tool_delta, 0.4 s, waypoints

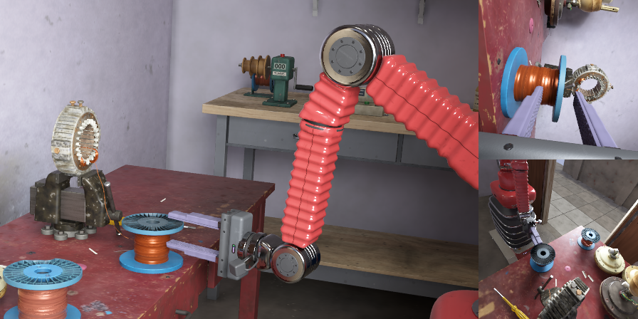R -101 500 1568, -88 -1 48, 1 -100 0, 51. Camera 1344, 1 21 98, 100 -6 0

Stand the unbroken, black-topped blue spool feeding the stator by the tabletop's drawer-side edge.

R500500502501500500449
